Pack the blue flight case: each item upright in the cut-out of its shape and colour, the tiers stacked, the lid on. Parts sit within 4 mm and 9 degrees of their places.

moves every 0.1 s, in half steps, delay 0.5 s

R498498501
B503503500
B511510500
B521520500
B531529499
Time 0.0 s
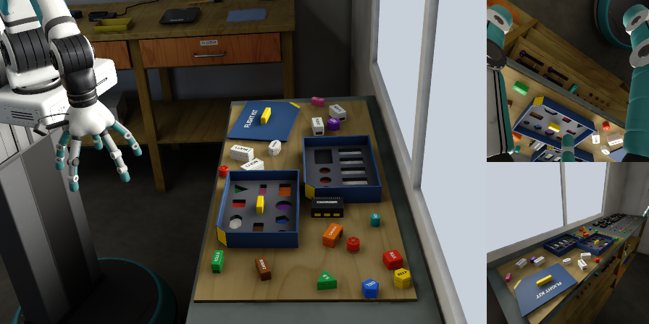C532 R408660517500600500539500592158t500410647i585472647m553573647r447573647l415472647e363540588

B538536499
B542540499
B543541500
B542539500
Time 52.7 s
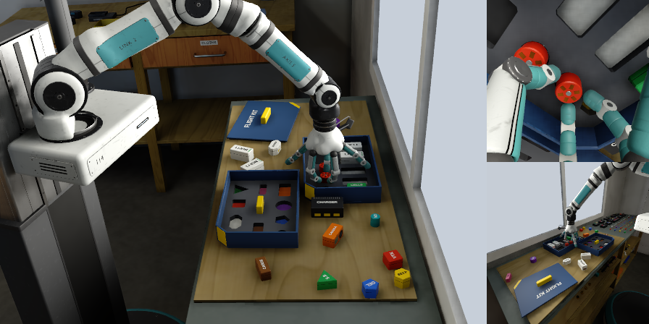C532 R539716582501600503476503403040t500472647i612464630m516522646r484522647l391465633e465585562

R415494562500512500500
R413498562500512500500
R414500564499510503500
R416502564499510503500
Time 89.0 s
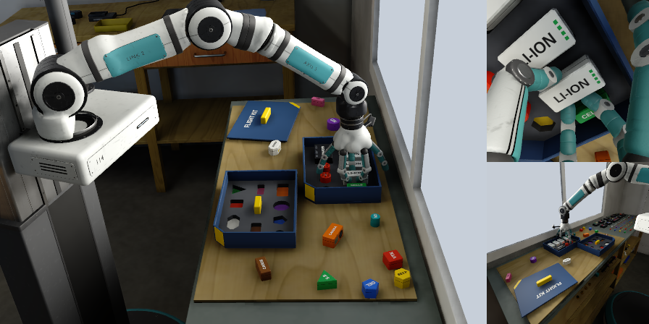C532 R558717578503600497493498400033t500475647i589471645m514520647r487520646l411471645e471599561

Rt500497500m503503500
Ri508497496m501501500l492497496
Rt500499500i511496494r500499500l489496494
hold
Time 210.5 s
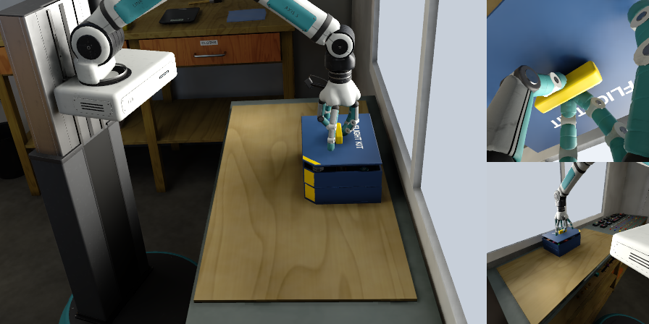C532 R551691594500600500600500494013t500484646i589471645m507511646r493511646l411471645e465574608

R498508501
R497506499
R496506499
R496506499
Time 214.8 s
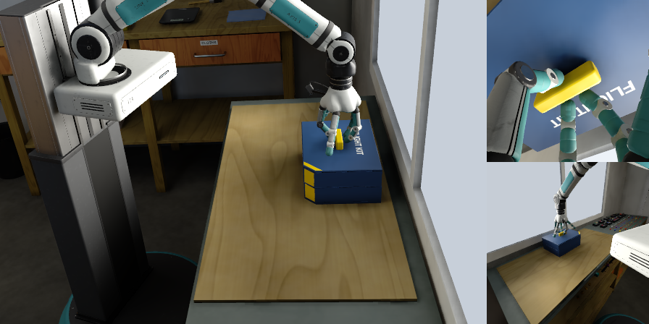C532 R551696595500600499600500494027t500479647i612464629m512518647r488517647l387463629e467577608

R468422504t500488500m508510500r493510500
R447424507t500488500m508510500r493510500
R432434512t500489500m507510500r493510500
R422448513t500489500m507510500r493510500
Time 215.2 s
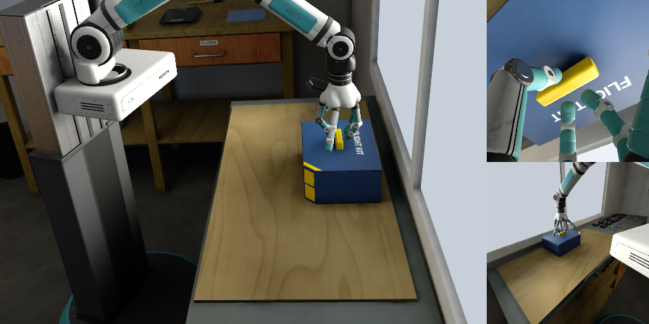C532 R551690595500600499600500494038t500472647i612464629m515522647r484522646l387463629e464573608

R422464513t500489500m507510500r493510500
R430478511
R444490508
R460496505
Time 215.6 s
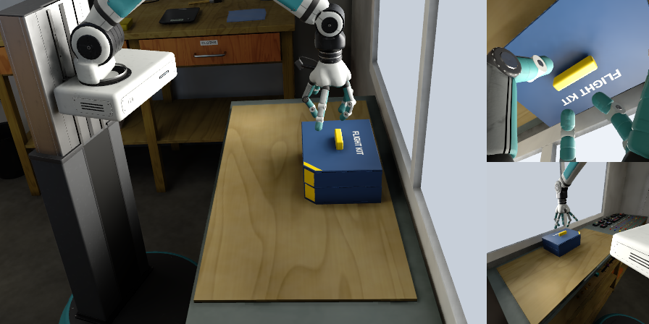C532 R541674597500600499600500494067t500458647i612464629m524533647r476533647l387463629e453560610

R480498502
R492498501
hold
hold
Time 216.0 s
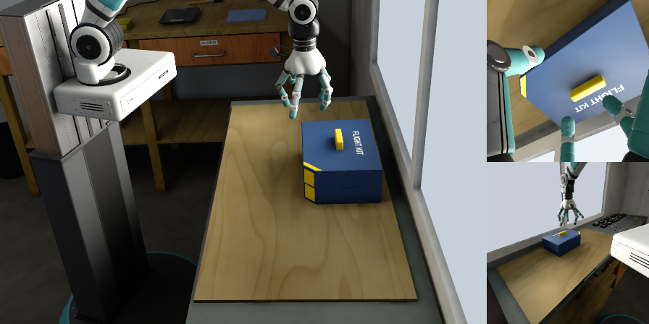C532 R526669599500600499600500494088t500448647i612464629m531542647r470542647l387463629e442550612

hold
hold
hold
hold
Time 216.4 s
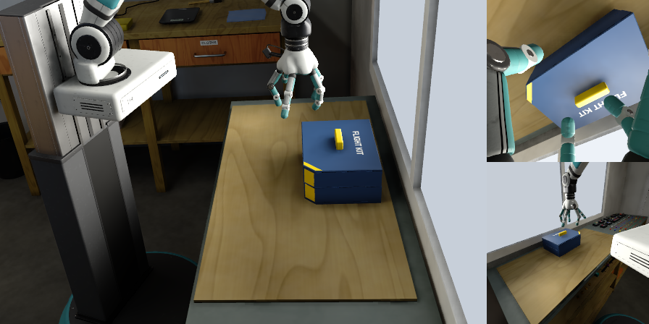C532 R524669600500600499600500494090t500447647i612464629m531543647r469543646l387463629e440549612

hold
hold
hold
hold
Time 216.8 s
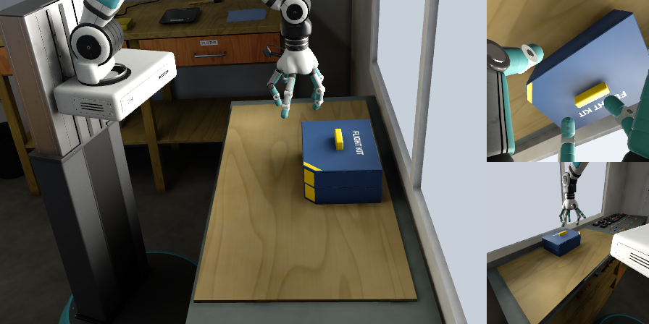C532 R524669600500600499600500494090t500447647i612464629m531543647r469543646l387463629e440549612

hold
hold
hold
hold
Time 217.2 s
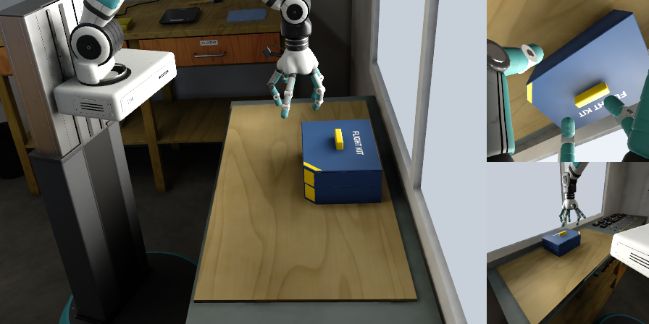C532 R524669600500600499600500494090t500447647i612464629m531543647r469543646l387463629e440549612

done
